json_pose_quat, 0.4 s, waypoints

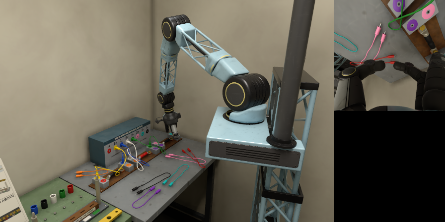R 462 -488 123, -20 -8 -98, 44 -90 -1, 19, tips 0 -22 158, 30 115 165, 0 20 160, -30 125 157. Base. Camera 78 1042 832, 26 -91 -32, -96 -28 1
{"arm": {"position": [0.462, -0.488, 0.123], "rotation": [0.018, 0.968, 0.226, -0.109], "gripper": 0.019, "thumb": [0.000, -0.022, 0.158], "index": [0.030, 0.115, 0.165], "middle": [0.000, 0.020, 0.160], "ring": [-0.030, 0.125, 0.157]}, "base": [0.000, 0.000, 0.000]}

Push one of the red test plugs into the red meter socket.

{"arm": {"position": [0.431, -0.506, 0.113], "rotation": [-0.068, 0.869, 0.484, -0.075], "index": [0.030, 0.121, 0.160]}}
